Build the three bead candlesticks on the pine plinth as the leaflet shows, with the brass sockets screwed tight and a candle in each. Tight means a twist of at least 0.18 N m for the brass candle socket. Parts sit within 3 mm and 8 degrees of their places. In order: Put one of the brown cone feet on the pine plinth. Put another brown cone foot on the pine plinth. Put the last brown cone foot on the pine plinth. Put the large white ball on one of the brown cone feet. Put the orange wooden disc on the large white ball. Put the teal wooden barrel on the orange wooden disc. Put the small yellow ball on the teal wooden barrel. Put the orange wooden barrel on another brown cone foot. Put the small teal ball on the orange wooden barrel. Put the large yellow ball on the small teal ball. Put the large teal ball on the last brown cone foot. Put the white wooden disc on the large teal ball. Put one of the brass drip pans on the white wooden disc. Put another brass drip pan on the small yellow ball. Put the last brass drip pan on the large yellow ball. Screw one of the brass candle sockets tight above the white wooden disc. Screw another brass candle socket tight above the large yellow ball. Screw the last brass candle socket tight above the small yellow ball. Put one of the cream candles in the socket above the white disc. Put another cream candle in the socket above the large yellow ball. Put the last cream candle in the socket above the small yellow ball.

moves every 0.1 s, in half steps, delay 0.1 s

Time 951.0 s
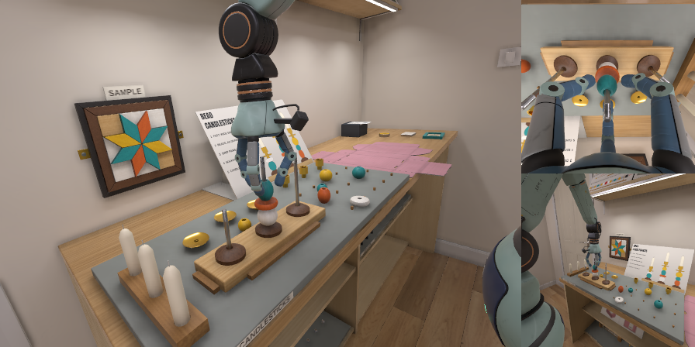C518 R497538363500600500404500472044t500470647i526515646m474515647e550414335

R483420516500548500500t500501500i499499500m502499500
R471430526500574498500m499501500
R461452537500592498500m497502501
R455482542500598500500
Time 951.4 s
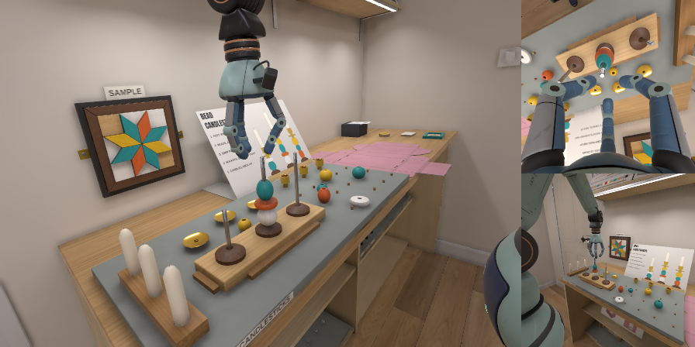C518 R492522368500600500401500516040t500472646i524514646m476514646e555410332

R459516539500596500500
R471548526500596500500
R481570516500598500500
R490578510502598500500
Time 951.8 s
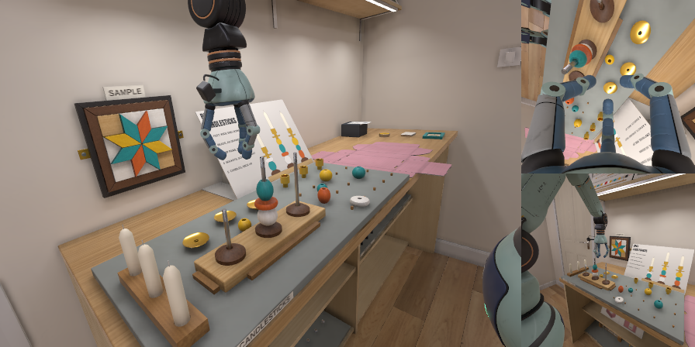C518 R484527375500600500438501578041t500471646i525514646m475514647e548416338

R495580505502596500500
R496578503502594502500
R498574502502582502500
R500564500500554502500
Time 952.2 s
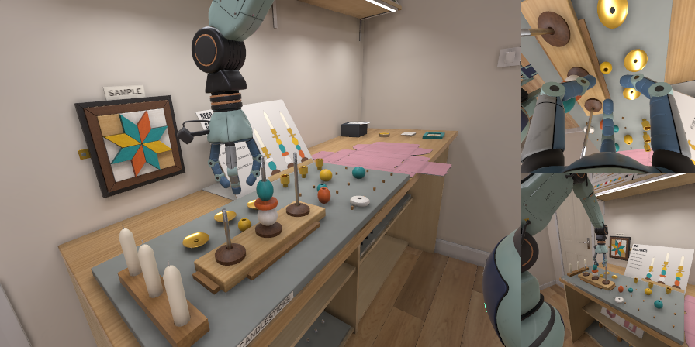C518 R483545376500600500505500600041t500471646i525514646m475514647e539423343

R500548500500526502500
R500524500500510500500
hold
hold
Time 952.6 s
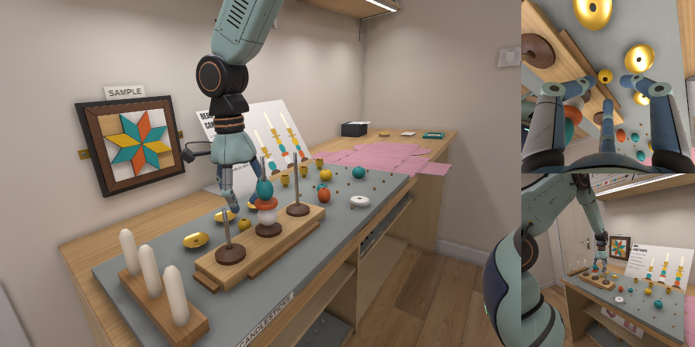C518 R483553376500600500523500597041t500471646i525514646m475514647e535428346

R502514500
R502532500
R500542500
R500546502t500506500i495498500m505497500
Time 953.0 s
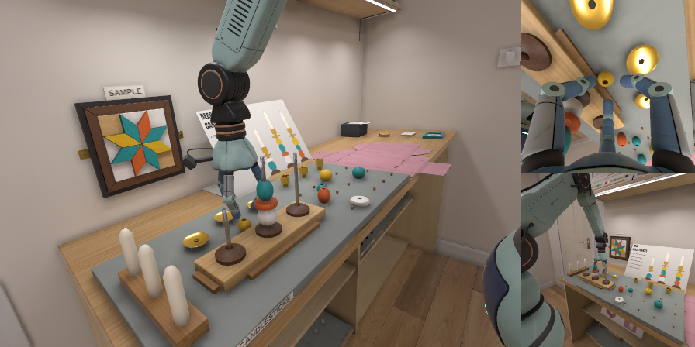C518 R483558376500600500523500597041t500471646i525514646m475514647e534430346

R500540500t500512500i490495500m510494500
R500532500t500512500i490495500m511494500
R500518500t500505500i496497500m505497500
Rt500502498i498499498m504496497
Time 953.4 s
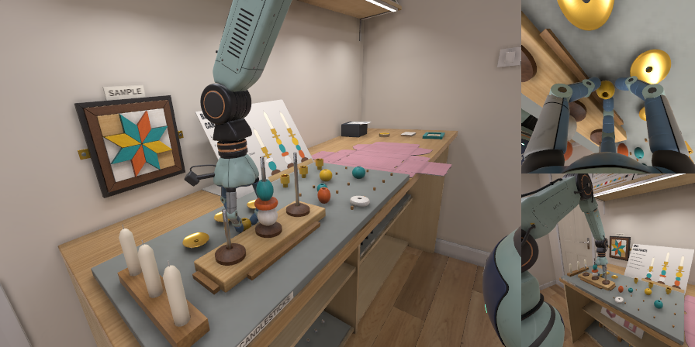C518 R483566376500600500523500597026t500479648i517510646m481513648e530435349

Rt500504497i498498497m506493495
hold
R500502500i498499499m505494497
hold
